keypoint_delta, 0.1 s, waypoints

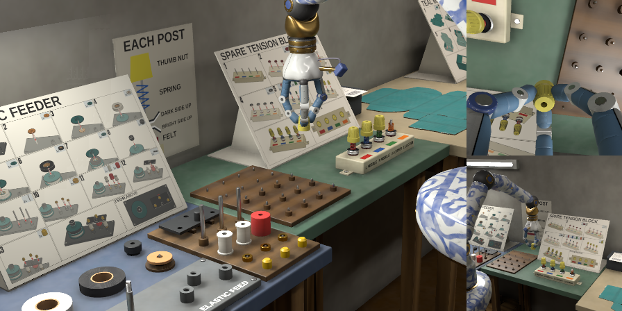R 136 448 1542, 0 100 -1, -88 0 -47, 18, tips 0 -18 146, 15 8 146, -14 8 146. Base. Camera 582, -1 32 95, 100 4 0

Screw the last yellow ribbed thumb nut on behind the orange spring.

R561494546484499500518499501t500510495i488492493m512494494 B500500500
